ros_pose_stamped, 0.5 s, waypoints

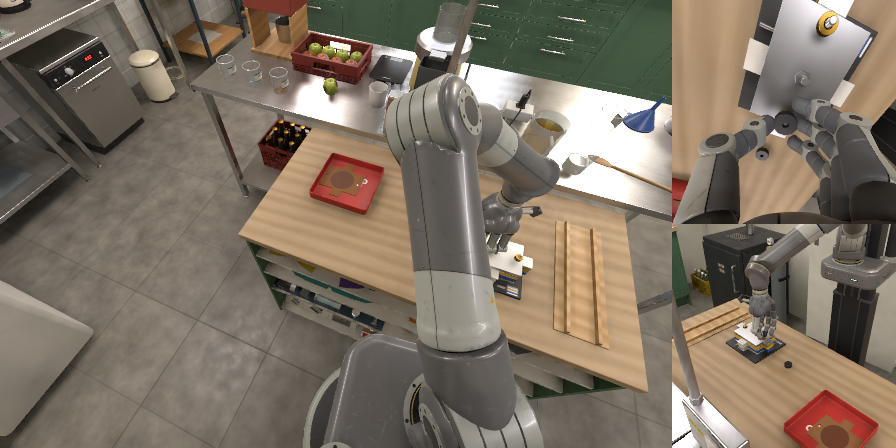R 557 -114 964, 0 0 -100, -98 -20 0, 27, tips 0 -24 176, 30 19 177, 0 26 179, -30 17 177. Base. Camera 9 176 1729, 53 14 -84, 26 -97 0
pose: {position: {x: 0.5567, y: -0.1143, z: 0.9641}, orientation: {x: -0.776, y: 0.631, z: 0.001, w: 0.002}}
gripper: {position: 0.0269}
thumb: {thumb_x: 0.0000, thumb_y: -0.0239, thumb_z: 0.1760}
index: {index_x: 0.0303, index_y: 0.0188, index_z: 0.1768}
middle: {middle_x: 0.0000, middle_y: 0.0263, middle_z: 0.1785}
ring: {ring_x: -0.0303, ring_y: 0.0166, ring_z: 0.1770}
base: {forward: 0.0000, left: 0.0000, turn_left: 0.000}

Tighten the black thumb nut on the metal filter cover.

pose: {position: {x: 0.5563, y: -0.1158, z: 0.9641}, orientation: {x: -0.326, y: 0.945, z: -0.001, w: 0.002}}
gripper: {position: 0.0133}
thumb: {thumb_x: 0.0000, thumb_y: -0.0205, thumb_z: 0.1742}
index: {index_x: 0.0303, index_y: 0.0208, index_z: 0.1771}
middle: {middle_x: 0.0000, middle_y: 0.0195, middle_z: 0.1765}
ring: {ring_x: -0.0303, ring_y: 0.0182, ring_z: 0.1770}
base: {forward: -0.0002, left: 0.0000, turn_left: 0.000}
